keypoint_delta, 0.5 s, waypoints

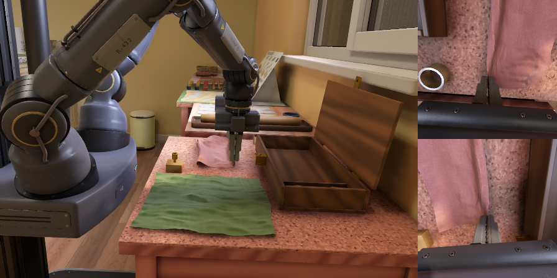R 79 283 808, 0 100 0, 100 0 -1, 2. L 83 282 1022, -1 100 0, -100 -1 1, 2. Base. Camera 314, 1 28 96, 100 -4 0

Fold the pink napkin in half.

R517512500488500501513500500 L516512500492501500512501500 B500500500
